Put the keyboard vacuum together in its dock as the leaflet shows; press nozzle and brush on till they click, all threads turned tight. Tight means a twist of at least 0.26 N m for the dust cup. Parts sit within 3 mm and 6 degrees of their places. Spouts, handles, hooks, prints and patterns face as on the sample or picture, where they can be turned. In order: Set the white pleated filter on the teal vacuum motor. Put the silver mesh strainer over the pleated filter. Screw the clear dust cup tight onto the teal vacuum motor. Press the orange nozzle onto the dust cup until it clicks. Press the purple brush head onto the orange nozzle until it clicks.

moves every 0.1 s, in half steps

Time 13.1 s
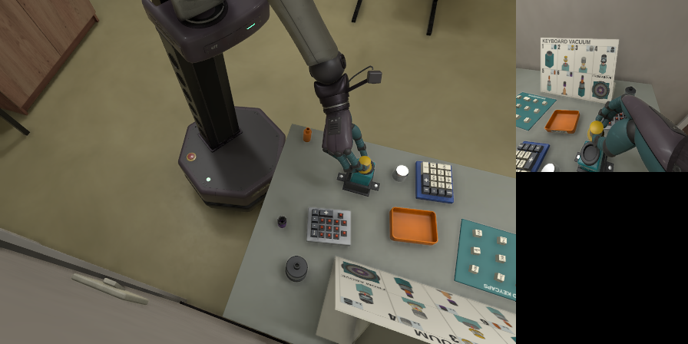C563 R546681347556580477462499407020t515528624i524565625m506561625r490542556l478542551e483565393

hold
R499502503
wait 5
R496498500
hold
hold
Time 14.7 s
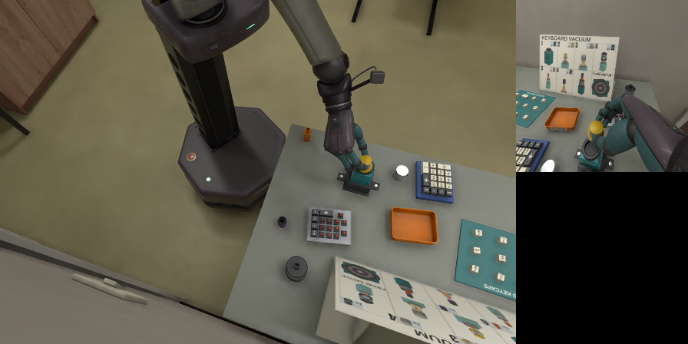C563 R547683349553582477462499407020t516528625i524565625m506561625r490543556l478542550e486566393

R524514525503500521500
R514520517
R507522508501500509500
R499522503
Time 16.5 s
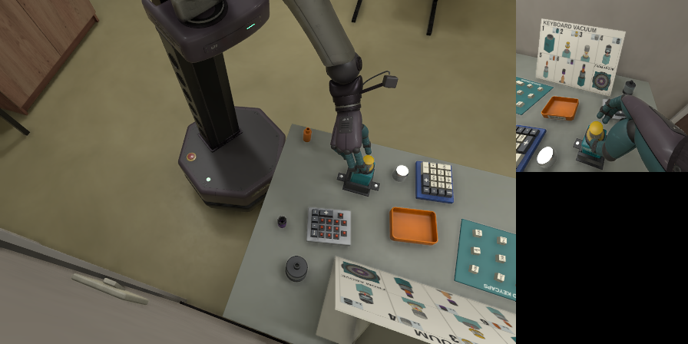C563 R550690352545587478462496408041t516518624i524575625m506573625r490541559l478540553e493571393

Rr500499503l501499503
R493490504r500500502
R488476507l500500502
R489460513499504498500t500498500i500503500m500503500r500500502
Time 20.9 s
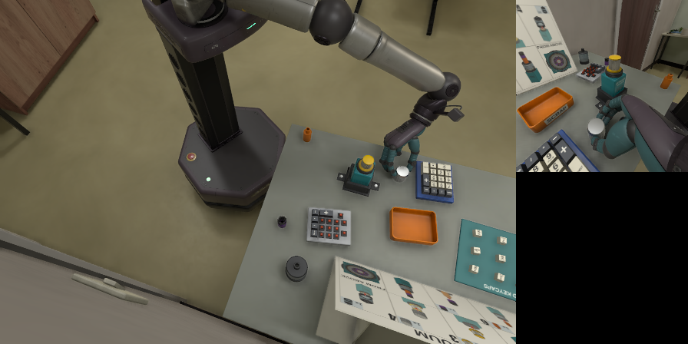C563 R581715357511580442402500482029t515524624i524570625m506567625r490540563l479539557e527635413

R491444496500488500500t501509498i499494499m500496499l501501498
R482412492500484500500r500500497l501501498
R472388488500480500500t501510498i499493499r500501497l500500498
R463370484500476500500l500500498
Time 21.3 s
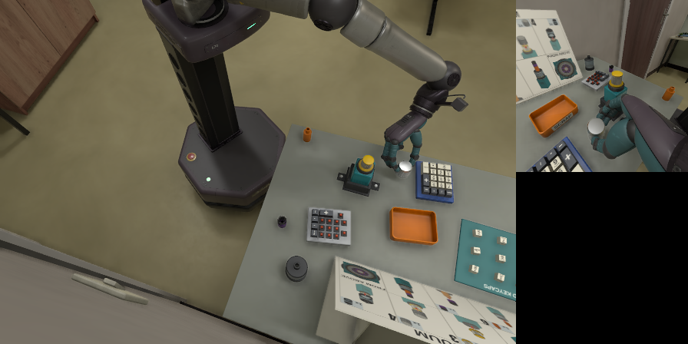C563 R580704356515580442404500474028t515525624i524570625m506566624r490540559l479540554e525616407

R451366482502474499500t501511497r500501498l500500498
R436370481502470499500t501513497i499492498m500496499r500501498l500501498
R414390483500470500500e415342480
R390418485500468500500r500501499
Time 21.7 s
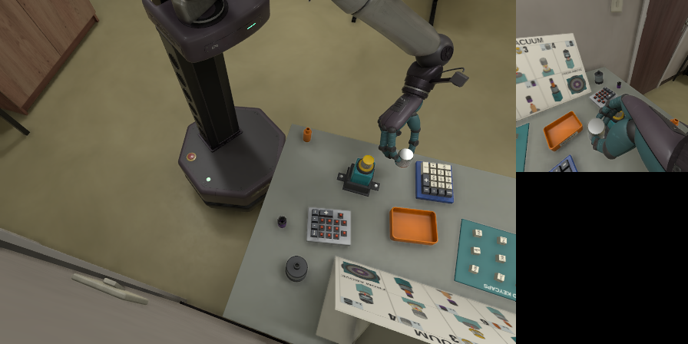C563 R571682353526580446409501458028t515525624i524570626m506566625r490541557l478541552e513588401

R374450490500470500500l500501499
R371478493500474500500r499501499
R389498495501478502500
R415510496501484502500
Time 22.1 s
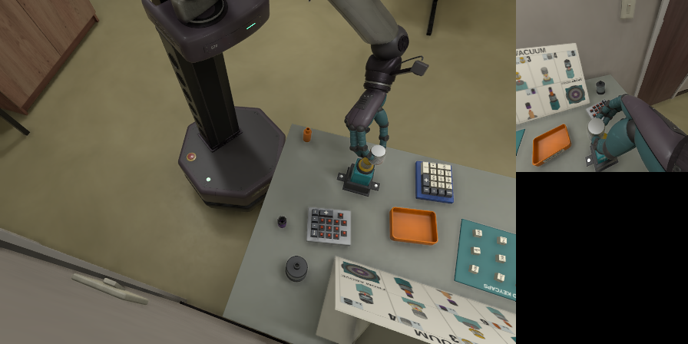C563 R551676351534580451417501444028t515525624i524570625m506566625r490542556l478542551e498570399

R447512496501488502500
R472508500t502511498i499493498m500497499r500501500
R488504500t501508498i499494498m500498499
hold
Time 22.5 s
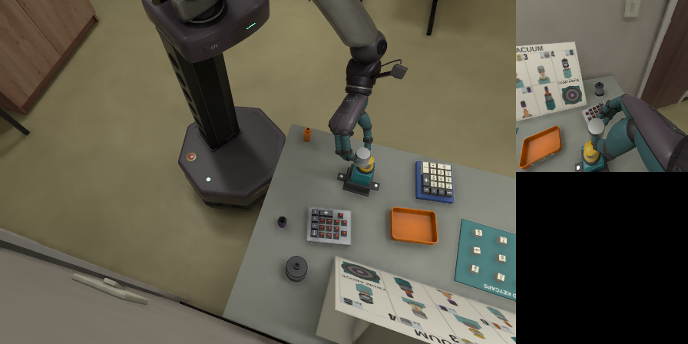C563 R545678351536580453420500440028t515525624i524570625m506566625r490543556l478542551e495568399

Ri499494499
hold
R498498501
R510500506503500501500
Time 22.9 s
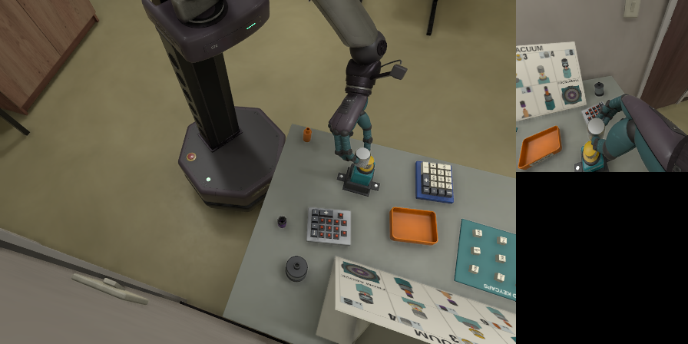C563 R545678351536581453420500440028t515525624i524570625m506566624r490543556l478542551e495568399

R522502510508500502500
R531504514512500505500
R532506512514500508500
R523510508511500507500
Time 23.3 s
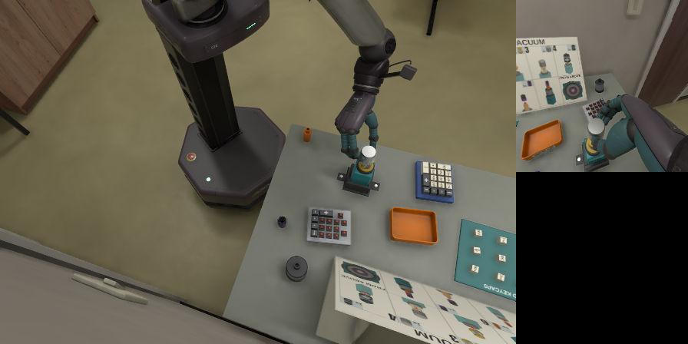C563 R549679353534584457420501440028t515525624i524570625m506566624r490543556l478542551e497570398

R512516505506500503500
R502524503
R498528501
R496530500
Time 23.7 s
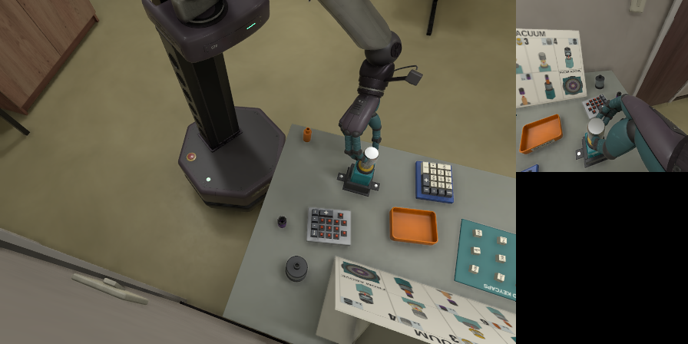C563 R551683354532586460420502440028t515525624i524570625m506566624r490543556l478542551e499573397

R497530499
R498526501
R498520501
R497512502
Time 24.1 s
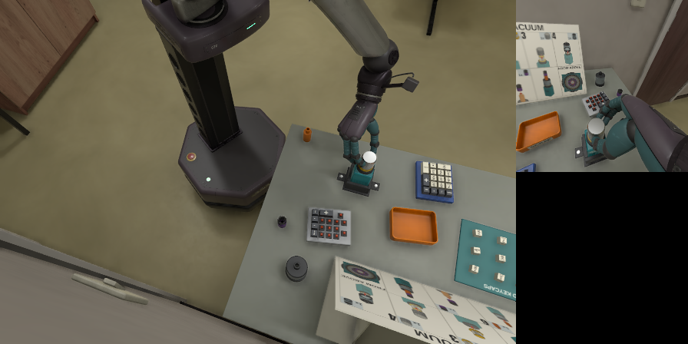C563 R551688354532586460420502440028t515525624i524570625m506566624r490543556l478542551e501576396

hold
hold
hold
R497498499t501507499i499495499m500499500
R497496499t500502500i500498500
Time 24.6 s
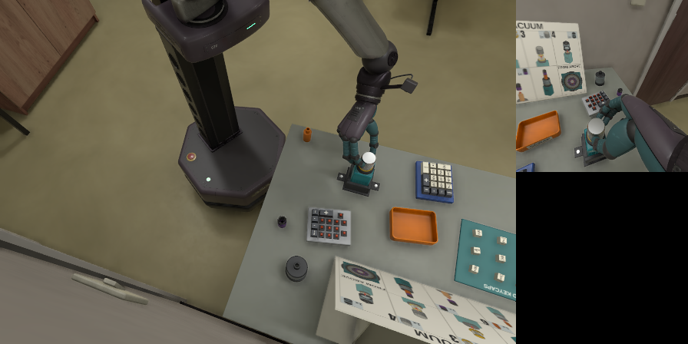C563 R551688354532586460420502440028t515525624i524570625m506566624r490543556l478542551e501576396

Rt500499500i500501500m500501500
Rt500497500i500503500m500503500
Rt500495500i500505500m500506500
Rt500489500i500510500m500513500r500498503l501498502
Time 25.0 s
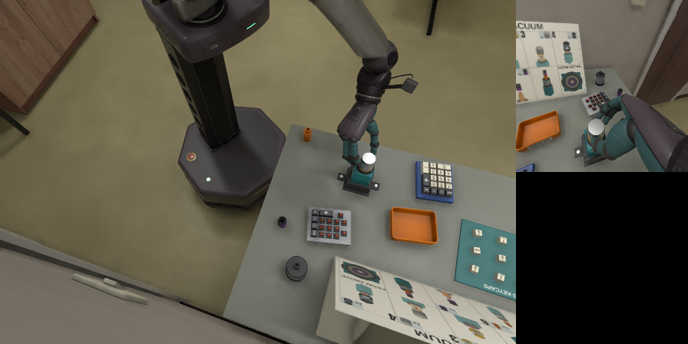C563 R551688353532586460420502440035t515521624i524573626m506569625r490543556l478542551e501576396

Rt500492500i500508500r500497504l500499503
Rr500498506l501498506
Rm500502501l500499503
R495490503
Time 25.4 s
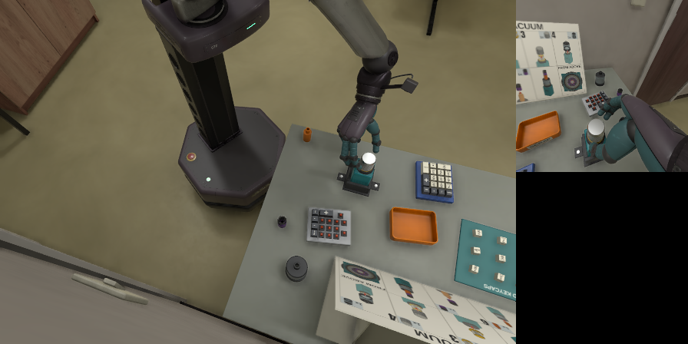C563 R551688353532586460420502440052t515514624i524581626m506580625r490540562l478540556e501576396

R491476508r500500502l500500502
R488464500500494500500t500492500i500507500m500508500r500500502
R493458483500484500500r500500502
R499464454500474500500r500500502l500500502
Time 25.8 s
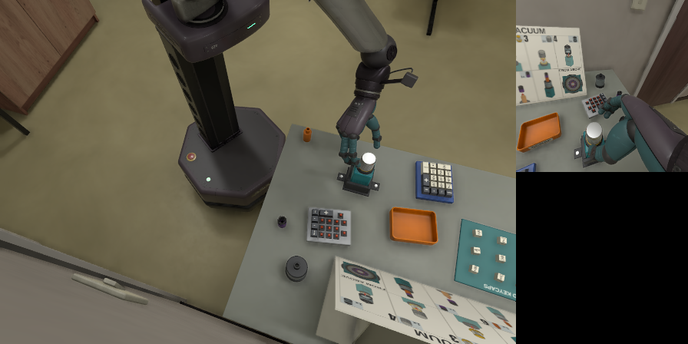C563 R550684353534586461422502437063t514508624i524586626m506586626r490540564l478540558e498572397

R511476427501464502500r500500502
R510488409501458502500l501500501
R502498404501454502500
R483506406504452502500l501499500
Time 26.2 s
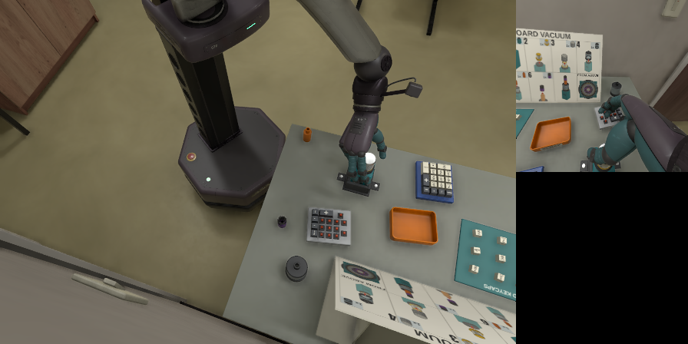C563 R552681340540586470438502422067t514505624i524588626m506588625r490540566l479540559e491570393

R462510411502450503500
R439516418503452505500
R420518426504452507500
R407520431503452510500
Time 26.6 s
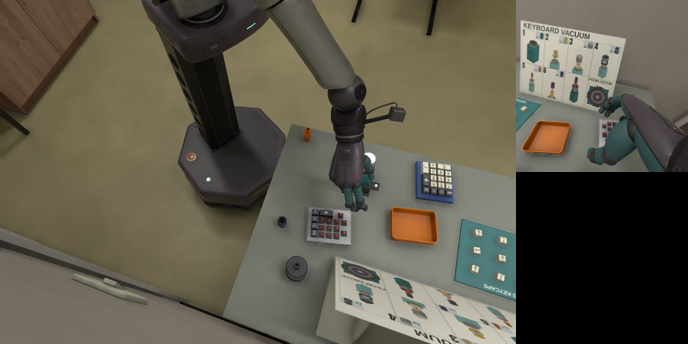C563 R544684327544588483462502408067t514505624i524588626m506588625r490540566l479539559e481569387

R404518433503452512500
R404518433504454514500
R408516433502456515500
R412514431501456518500
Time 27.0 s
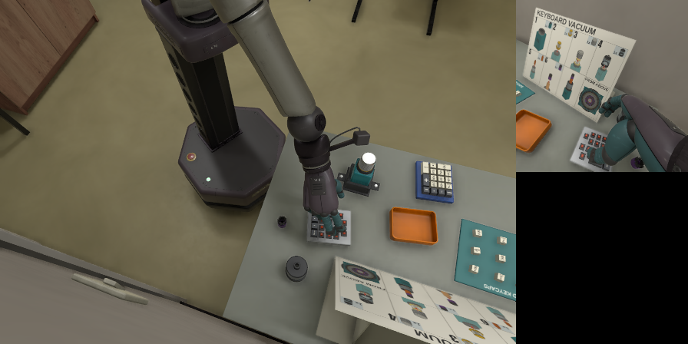C563 R529687316540592497488502401067t514505624i524588626m506588625r490540566l479539559e470570382

R415510429499456519500
R420508426499456522500
R422506425497460523500
R425508423495462524500
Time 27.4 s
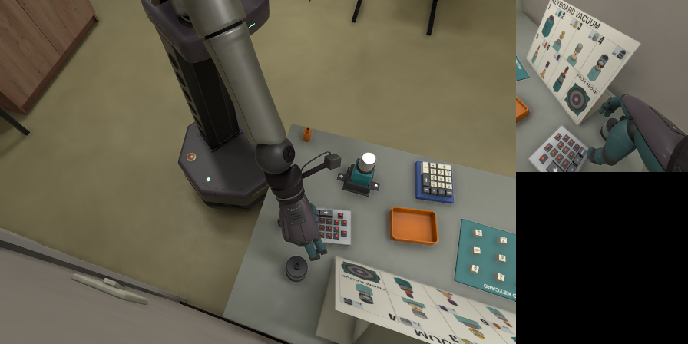C563 R515689303528596505513501401067t514505624i524588626m506588625r490540566l479539559e466573378

R427512422493462525500
R436514429492462526500
R449520444490462527500
R467522463487464526500
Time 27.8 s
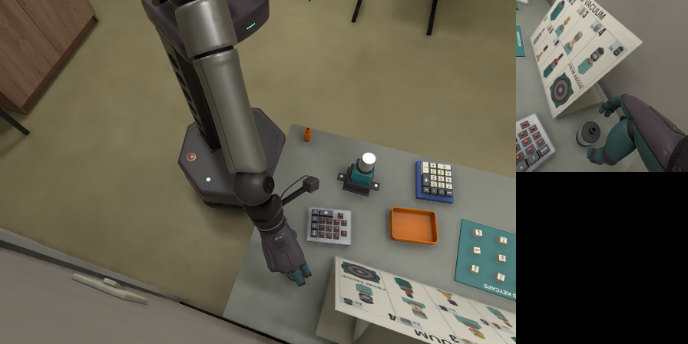C563 R503692291513599506535501406067t514505624i524588626m506588625r490540566l479539559e465579374

R485524481488468523500
R496520493489476518500
hold
hold
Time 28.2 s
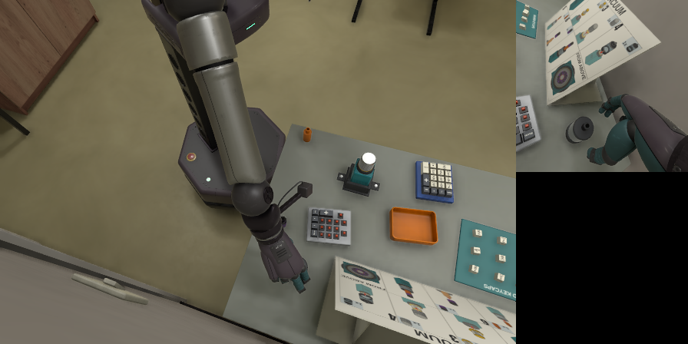C563 R501696288501600501549501413067t514505624i524588626m506588625r490540566l479539559e465583372

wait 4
R501498502
hold
hold
R504510502498500501500
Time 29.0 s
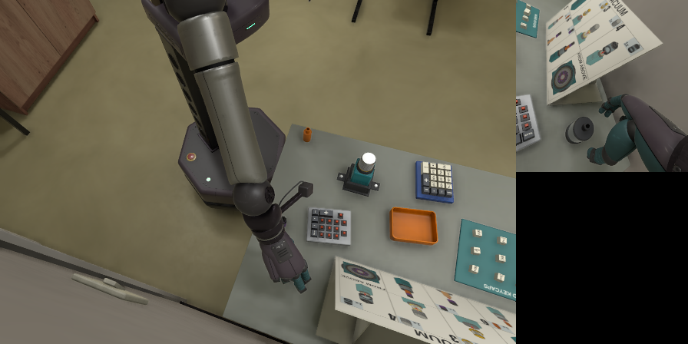C563 R501696288500600501549501413067t514505624i524588626m506588625r490540566l479539559e465583372

R508520502
R514538504
R514548504
R513550506
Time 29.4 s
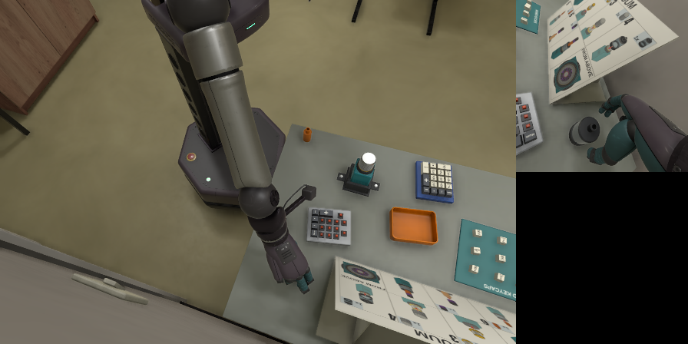C563 R503702289500600500549500413067t514505624i524588626m506588625r490540566l479539559e466586370

R510544506t501506500i500495500m500495500
R507532505
R506526506t500506500m500495500
Rt500505500i500495500m500495500
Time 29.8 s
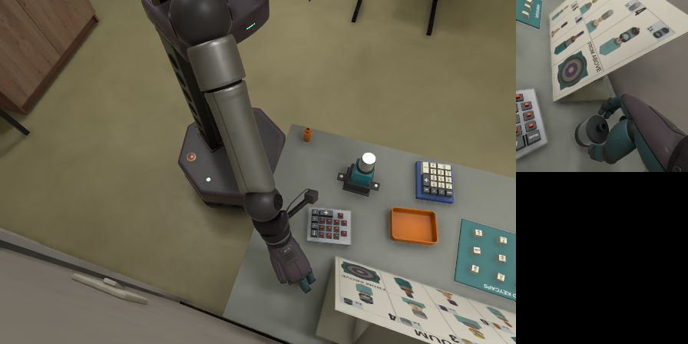C563 R505708289500600500549500413056t515511624i524583626m506583625r490540566l479539559e467591368

Rt500505500i500495500m500495500
Rt500504500i500495500m500495500
Rt500504500i500495500m500495500
Rt500499500i500499500m500495500
Rt500500501m500499500
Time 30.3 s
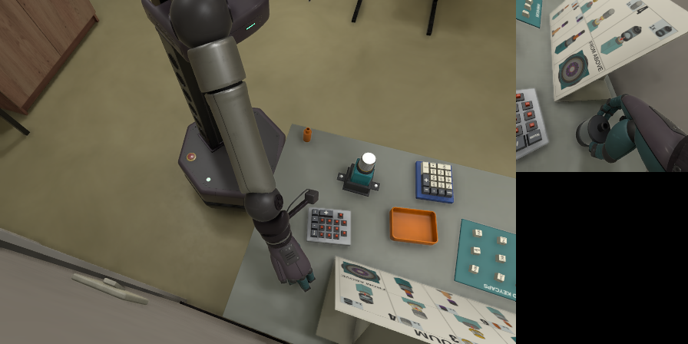C563 R505708289500600500549500413049t515513624i524578626m506576626r490540566l479539559e467592368

Rt501513499i499494499m500495499r500500499l500501499
Rt502526495i499488498m500490497r500500497l500500498
Rt502533491i498484497m499486495l501500497
Rt502531492i498484497m499485495r500500497l501500497
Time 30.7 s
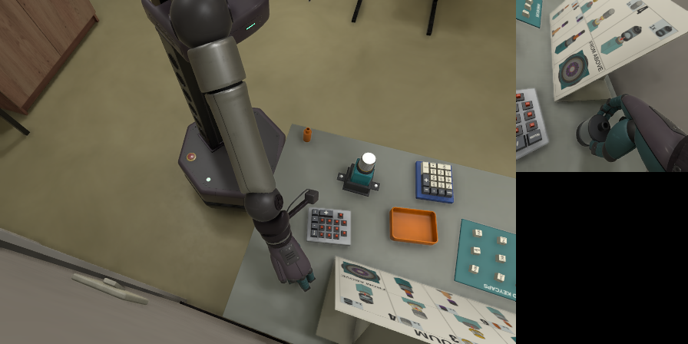C563 R505708289500600500549500413044t515517624i524577625m506576625r490540563l479539557e467592368

Rt502532491i498481496m500483495r500500497
Rr500500497l500500498
R499490503500494500500r500500497l500500498
R500474504500488500500
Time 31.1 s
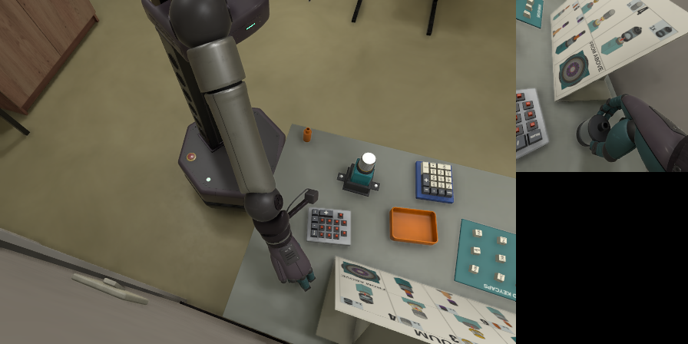C563 R505708289500600500550500414044t514517624i525577625m507576625r490540560l479539554e466592368

R505450513499478498500t503532491r500501497l500501498e477468509
R513424530499472498500e472446519
R522404545499464498500
R531390561500458500500t504532491r500501498l500501499
